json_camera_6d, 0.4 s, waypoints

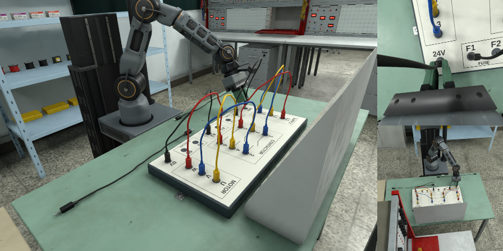R 218 -109 959, 41 91 12, -65 38 -66, 12. Base. Camera 431, -5 -89 -46
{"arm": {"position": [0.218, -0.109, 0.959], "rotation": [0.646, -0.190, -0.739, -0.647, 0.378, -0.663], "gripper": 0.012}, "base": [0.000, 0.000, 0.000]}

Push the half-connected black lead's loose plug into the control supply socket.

{"arm": {"position": [0.219, -0.104, 0.962], "rotation": [0.646, -0.190, -0.739, -0.647, 0.378, -0.662], "gripper": 0.000}, "base": [0.000, 0.000, 0.000]}
